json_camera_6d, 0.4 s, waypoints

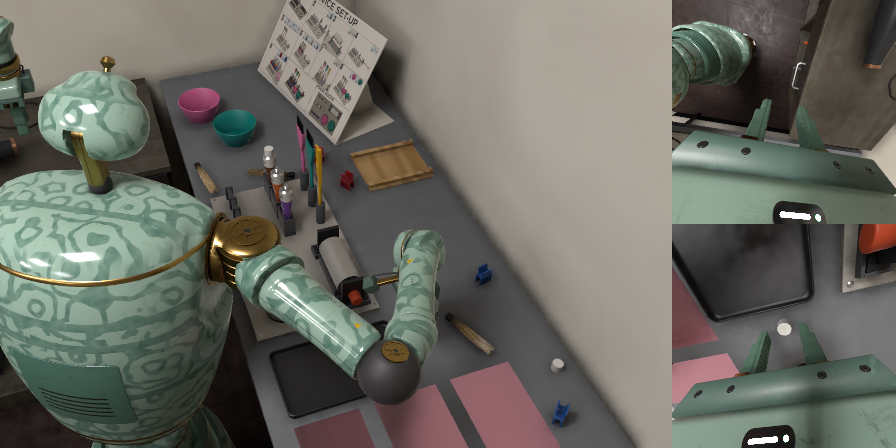R 147 198 1400, 0 71 70, -33 -66 67, 40. L -651 -211 1486, -1 71 70, -31 -67 67, 36. Base. Camera 1160, 0 -71 -70
{"right": {"position": [0.147, 0.198, 1.400], "rotation": [-0.943, 0.233, -0.237, -0.332, -0.661, 0.673], "gripper": 0.040}, "left": {"position": [-0.651, -0.211, 1.486], "rotation": [-0.950, 0.217, -0.226, -0.313, -0.670, 0.673], "gripper": 0.036}, "base": [0.000, 0.000, 0.000]}

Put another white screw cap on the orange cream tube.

{"right": {"position": [0.147, 0.215, 1.419], "rotation": [-0.943, 0.233, -0.236, -0.332, -0.664, 0.670], "gripper": 0.040}, "left": {"position": [-0.650, -0.211, 1.486], "rotation": [-0.950, 0.219, -0.224, -0.313, -0.671, 0.672], "gripper": 0.036}, "base": [0.000, 0.000, 0.000]}
